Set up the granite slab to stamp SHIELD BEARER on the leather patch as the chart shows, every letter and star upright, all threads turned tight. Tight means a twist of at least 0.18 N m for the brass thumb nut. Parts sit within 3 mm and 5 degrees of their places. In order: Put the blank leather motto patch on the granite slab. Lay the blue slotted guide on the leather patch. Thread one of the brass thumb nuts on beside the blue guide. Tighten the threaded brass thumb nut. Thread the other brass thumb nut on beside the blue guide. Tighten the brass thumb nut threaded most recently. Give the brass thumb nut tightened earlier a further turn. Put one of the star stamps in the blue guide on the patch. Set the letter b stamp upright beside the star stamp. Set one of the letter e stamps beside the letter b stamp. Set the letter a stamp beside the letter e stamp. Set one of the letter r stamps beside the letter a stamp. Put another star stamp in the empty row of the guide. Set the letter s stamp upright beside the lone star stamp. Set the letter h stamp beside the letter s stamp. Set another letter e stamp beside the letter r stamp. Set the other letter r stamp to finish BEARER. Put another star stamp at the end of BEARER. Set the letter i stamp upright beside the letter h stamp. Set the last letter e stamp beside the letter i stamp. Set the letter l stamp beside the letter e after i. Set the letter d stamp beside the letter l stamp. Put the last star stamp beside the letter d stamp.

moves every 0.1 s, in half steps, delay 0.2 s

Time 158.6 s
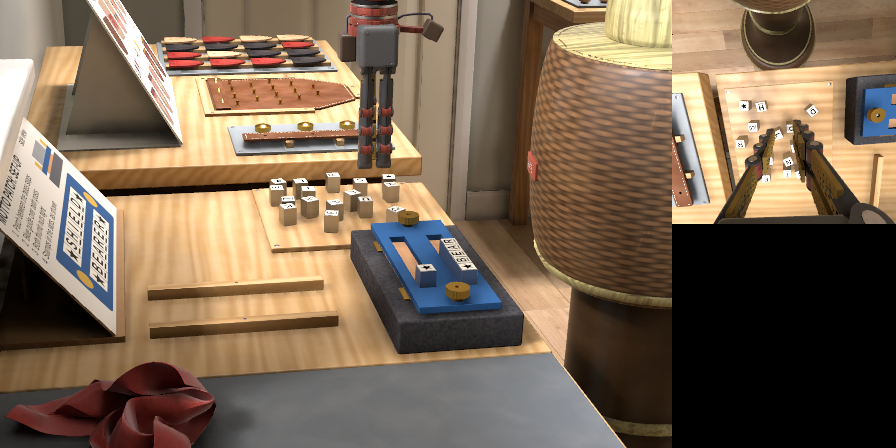C521 R514617628501600499514499401028e558452633

R496554536
R501542512
R500514504502500502500
hold
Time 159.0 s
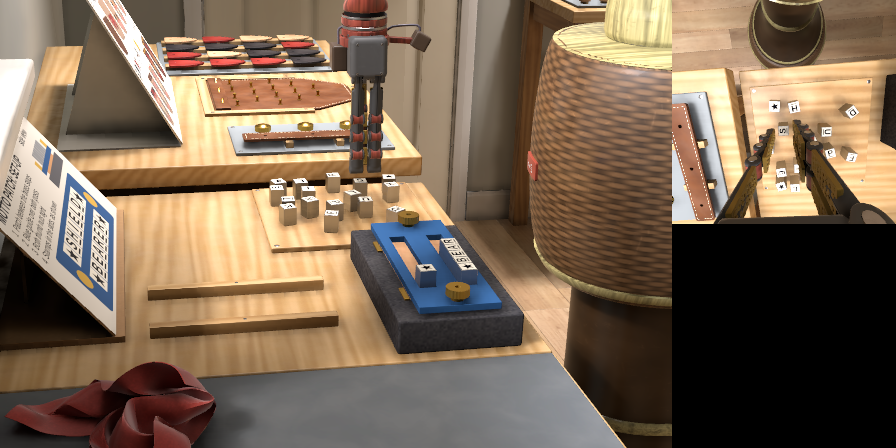C521 R512625640501600499514499401028e551458642

hold
hold
hold
R498498500
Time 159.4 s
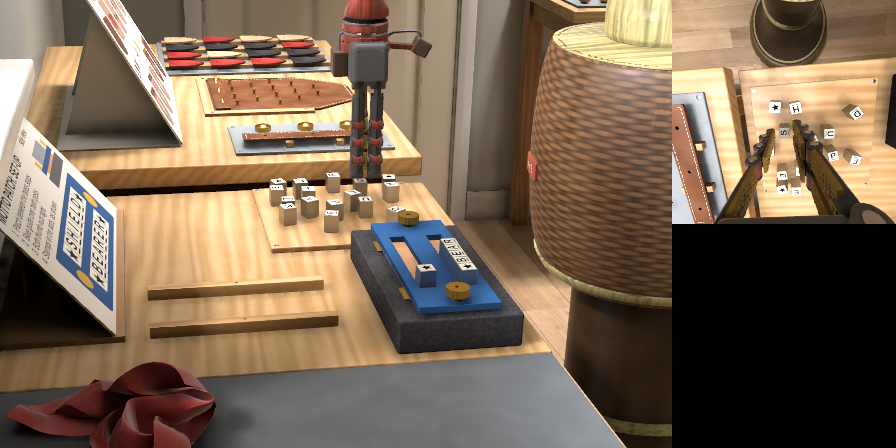C521 R512625641500600500514500401028e550459642

hold
hold
hold
R498506500
R496514500
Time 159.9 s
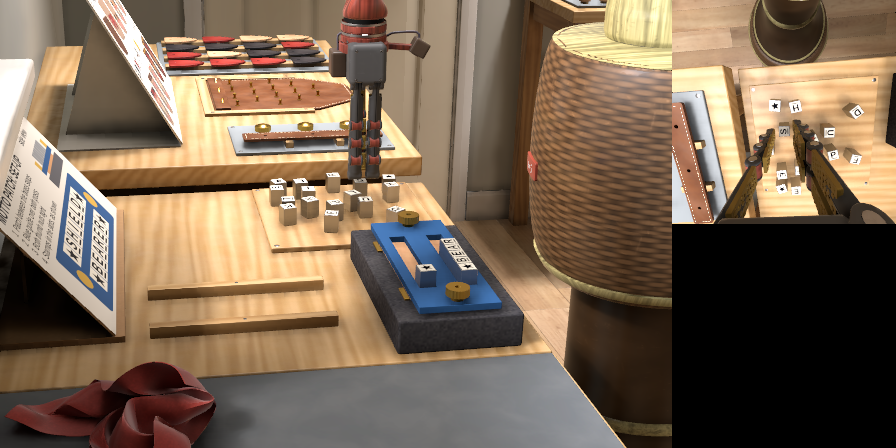C521 R511625640500600500514500401028e550459642

R498518500
R500514500500500502485
R502508502
R504504502
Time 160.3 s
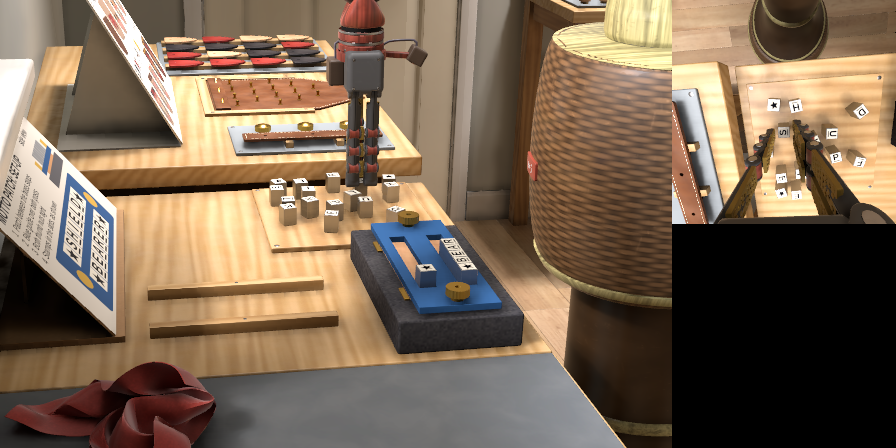C521 R511629640500600500514500401028e548461642

hold
hold
hold
hold
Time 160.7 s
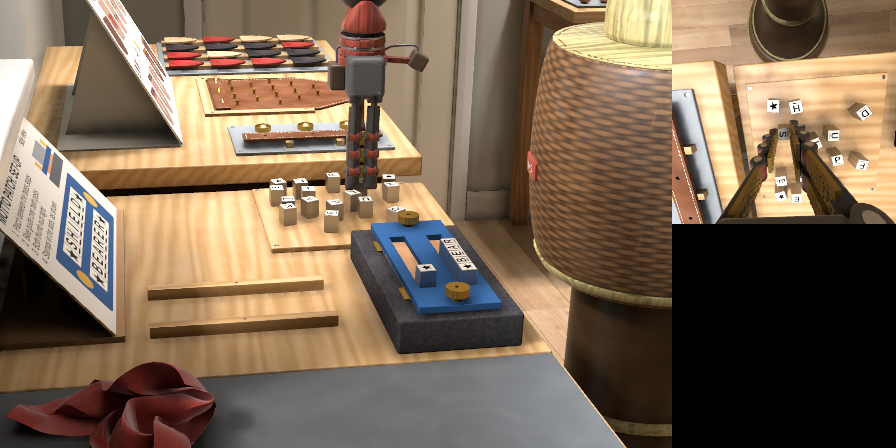C521 R511630640500600500514500401019e547463641

R502496502500500500493
R502496502500500500504
hold
hold
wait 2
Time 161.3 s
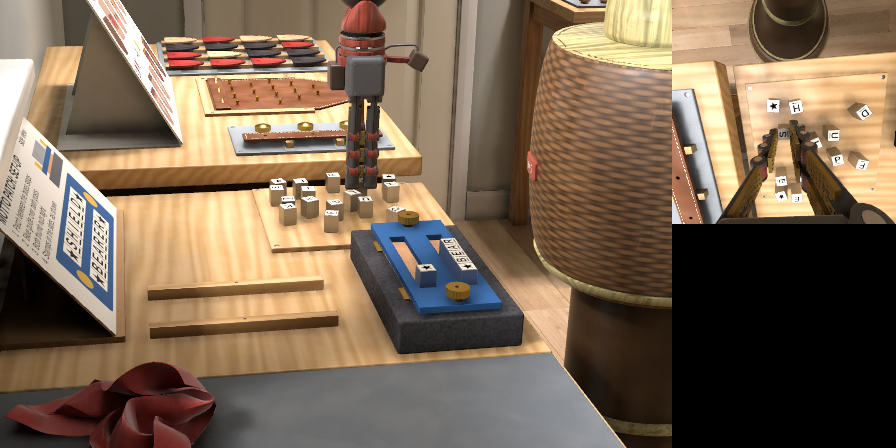C521 R511630640500600500514500401018e547463641

hold
R504496502
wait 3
R500468502
R502436500
